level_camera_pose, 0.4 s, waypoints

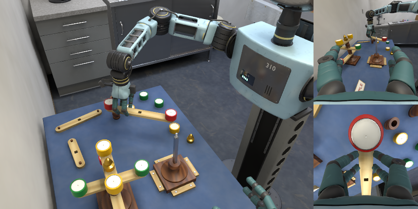R -137 662 754, -2 100 0, 23 0 97, 27, tips 19 -21 129, 19 22 130, -19 22 130, -19 -21 130. L 175 548 298, -64 7 76, 76 13 63, 112, tips 19 66 131, 19 -66 131, -19 -66 131, -19 66 131. Base. Camera 808, -1 65 76, 100 1 0
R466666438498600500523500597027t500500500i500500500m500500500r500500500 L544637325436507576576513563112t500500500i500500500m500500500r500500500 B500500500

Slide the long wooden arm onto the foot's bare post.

R495638422500600500568500574012t500528486i500456471m500456471r500543471 L544637324436507576576513563112
